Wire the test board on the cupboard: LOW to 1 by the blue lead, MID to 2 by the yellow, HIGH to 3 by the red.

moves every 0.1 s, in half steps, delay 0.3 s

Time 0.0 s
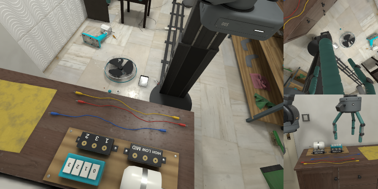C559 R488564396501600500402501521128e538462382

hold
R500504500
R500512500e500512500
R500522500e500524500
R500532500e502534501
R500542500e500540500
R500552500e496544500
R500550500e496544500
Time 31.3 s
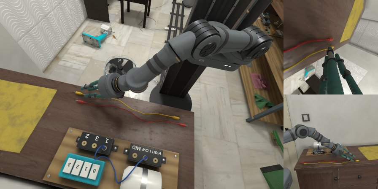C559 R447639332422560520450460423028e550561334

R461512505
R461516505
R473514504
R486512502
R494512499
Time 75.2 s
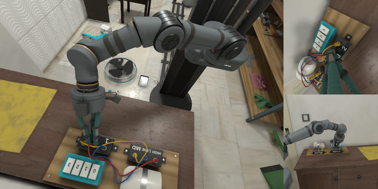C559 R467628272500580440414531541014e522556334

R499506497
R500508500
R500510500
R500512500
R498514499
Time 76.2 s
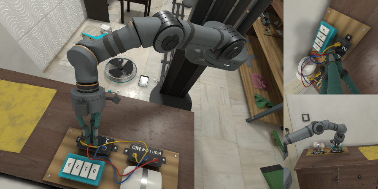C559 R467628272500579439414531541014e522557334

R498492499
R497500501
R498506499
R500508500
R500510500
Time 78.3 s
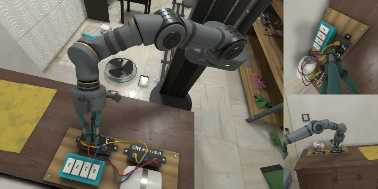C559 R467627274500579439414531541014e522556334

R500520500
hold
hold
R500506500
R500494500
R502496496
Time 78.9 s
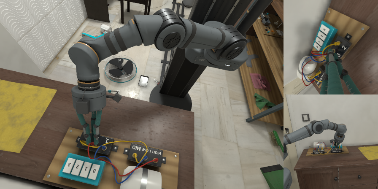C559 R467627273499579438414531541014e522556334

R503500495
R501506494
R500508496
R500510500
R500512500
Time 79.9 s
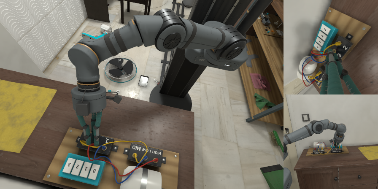C559 R467627272500579439414531541014e523556334

R499494502
R495494504
R492500507
R493506505
R496508503
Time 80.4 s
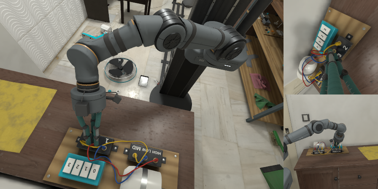C559 R467627272500580440414531542014e522555334

R500508500
R500512500
R500516500
R499518502
R499518502
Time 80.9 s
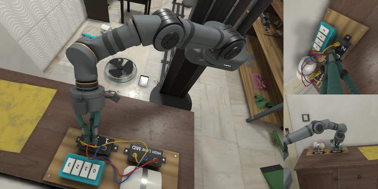C559 R466627273500580439414531541014e521556334

hold
hold
R501504503
R501494503
R500494496
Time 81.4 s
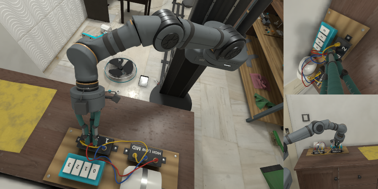C559 R466628273500579439414531541014e521557334

R498498490
R499506493
R499508497
R500508500
R500510500
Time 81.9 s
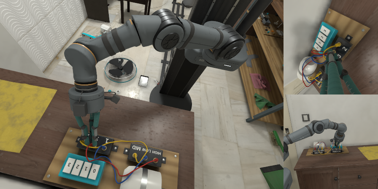C559 R466627272500580440414531541014e521556333

R500514500
R500518500
hold
hold
R499504502
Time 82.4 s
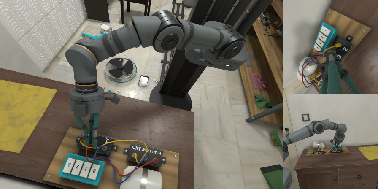C559 R466628272500579439414531541014e521557333

R501494503
R506494510
R511498514e511500505
R508504511
R503508504
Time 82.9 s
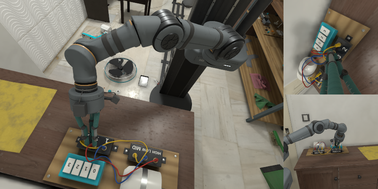C559 R466627272500580440414531541014e521556333

R498510499
R500510500
R500514500
R499516502
R499516502
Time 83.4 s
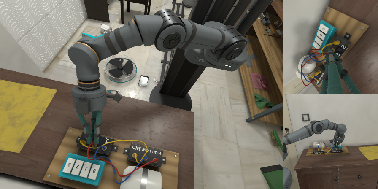C559 R467628274500580439414531541014e523556334

hold
hold
R499504502
R500494500
R498492495
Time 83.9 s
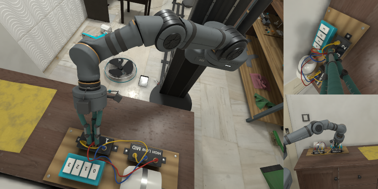C559 R468628273500579439414531541014e523557334

R496496487
R496506491
R497508496
R500506500
R500508500
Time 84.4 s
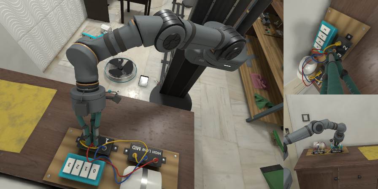C559 R467628272500580440414531541014e522557333

R500512500
R500516500
hold
hold
R501504503
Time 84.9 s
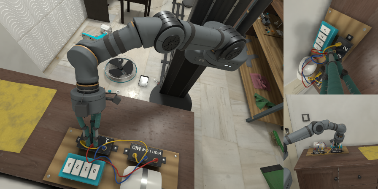C559 R467628272500579439414531541014e522557333

R499494502
R495492504
R492494507
R493502505
R497508501
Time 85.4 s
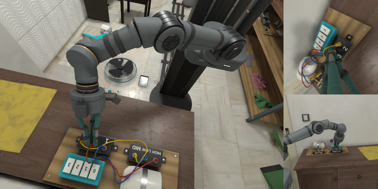C559 R467627272500580440414531541014e522556333

R501508498
R501508498
R500510500
R500512500
hold
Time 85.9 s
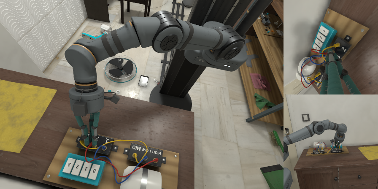C559 R466628273500580440414531541014e521557334

R501512503
hold
hold
R501502503
R501492503
R507490504
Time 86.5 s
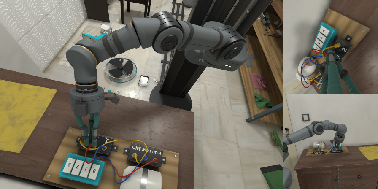C559 R466628272499579439414531541014e521558334

R513494505
R512502504
R504506500
R500510500
R500510500
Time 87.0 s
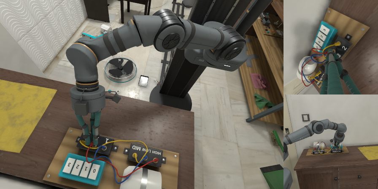C559 R467627273500580440414531541014e523556334

R500508500
R499510502
hold
R499510502
hold
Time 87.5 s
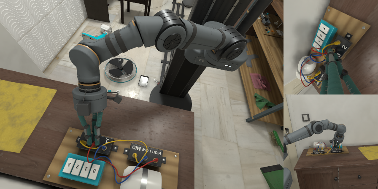C559 R468628273500580439414531541014e523557334

hold
R499500502
R499492502
R495490504
R492494507
R493500505
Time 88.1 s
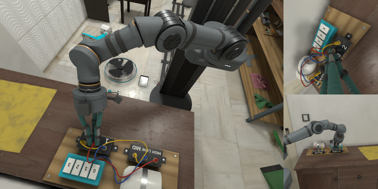C559 R468629273500580440414531541014e523556334

R497506501
R501508498
R500508500
R500508500
R500508500
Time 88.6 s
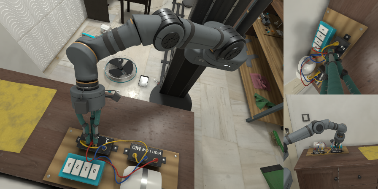C559 R466628274500580440414531541014e522556334

R500510500
hold
hold
R500502500
R500494500500498500500
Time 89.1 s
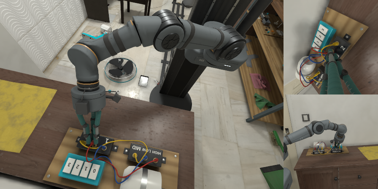C559 R467629274500580439414531541014e522557334

R501490498489498499500
R502486496479500501500
R499490497472500502500
R500494496470500501500
R500498496469500500500
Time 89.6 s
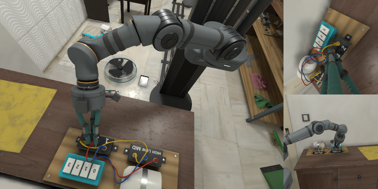C559 R467627273500576436414533539014e522557335

R502498496470500501500
R502498496475500501500
R499500497479500501500
R498502499484500501500
R500502500488500501500
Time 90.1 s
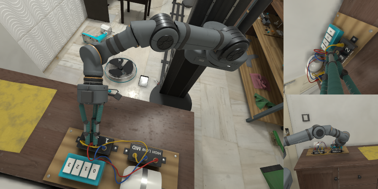C559 R467626272499556417414542529014e522563341

hold
hold
hold
R501506503
R503512504
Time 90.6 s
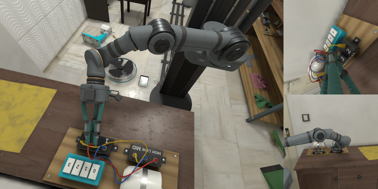C559 R467626272499547412414544524014e521568344

R502512501
R501510498
R497508496
R497506496500502500500
R498506499
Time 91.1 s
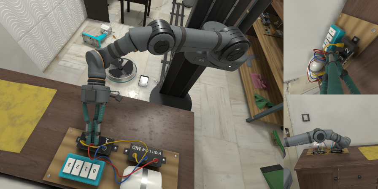C559 R467628272499547412414544524014e521569344

R500506500
R500506500
R498506499
hold
hold
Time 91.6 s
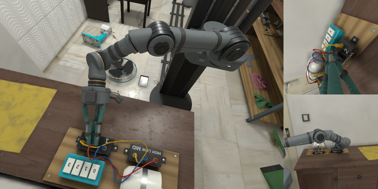C559 R467629272499547412414544525014e521570344

R499504502510500498500
R500504504521500497500
R500502504528500498500
R499502506532500498500
R500504504534500499500
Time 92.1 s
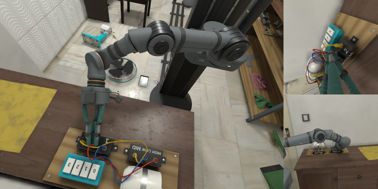C559 R467630272499551414414544527013e521570344

R498504504534500499500
R499504502534500499500
R498502499532500498500
R497502501521500499500
hold
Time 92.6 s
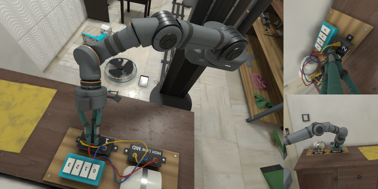C559 R467629273500576435414534539013e521557335

R499504502
hold
R499504502502500501500
R501510503
R504514502
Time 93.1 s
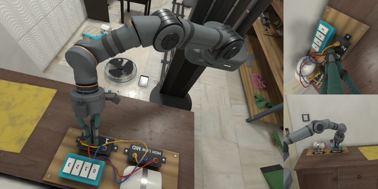C559 R467629273501581442415531542013e521556333

R504520502
R504524502
R504528502
R504532500
R504536500
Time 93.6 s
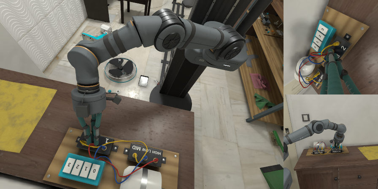C559 R467629273499581441414530542013e522556333

R508528488e495524493
hold
R505520491
hold
hold
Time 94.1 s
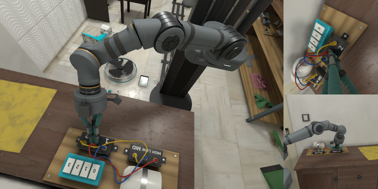C559 R467633274499582442414529543002e522558333

R497504496500500500500
hold
hold
hold
hold
R498494499502500501519
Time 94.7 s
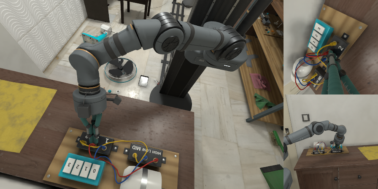C559 R467633274499582443414529543002e522558333

R499484502504498502500
R500482500
R500490496500500500500
R497498492
R499500488
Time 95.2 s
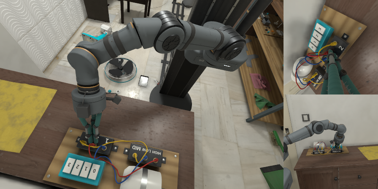C559 R467631274499583444414528542010e522557333

R500500491
R499500493
R499502497
R501502498
hold
